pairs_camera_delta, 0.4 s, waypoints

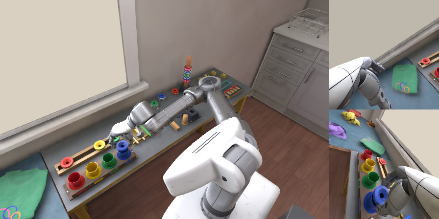R -201 167 954, -3 72 69, -100 -3 -1, 52, tips 13 15 134, 26 83 135, 7 84 135, -11 44 65. L -534 235 536, -3 73 69, 71 50 -49, 104, tips 9 10 133, 25 -112 135, 7 -113 135, -11 -113 131. Base. Camera 895, 3 -73 -69

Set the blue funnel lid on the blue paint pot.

R: position x=-1 y=+6 z=+5 rotation rx=-0.3 ry=+0.1 rz=+0.6 grip=-14 thumb thumb_x=+0 thumb_y=+6 thumb_z=-1 index index_x=+0 index_y=-3 index_z=+0 middle middle_x=+0 middle_y=-1 middle_z=+0 ring ring_x=+0 ring_y=+0 ring_z=+0 | L: position x=+0 y=+0 z=+0 rotation rx=+0.0 ry=-0.1 rz=+0.1 | base forward=+0 left=+1 turn_left=+0.0
